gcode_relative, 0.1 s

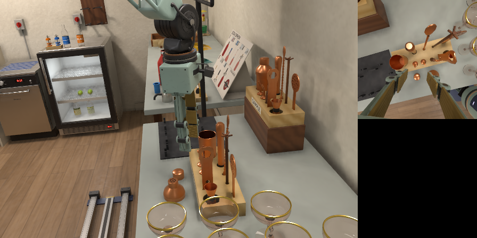R 721 10 155, 4 0 -100, -90 -43 -4, 70. Camera 123 -582 613, 62 66 -43, 69 -71 -8

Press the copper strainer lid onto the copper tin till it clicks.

G91 G1 X-19.1 Y-2.5 Z-12.0 A-0.1 B0.4 C1.5 S69.8
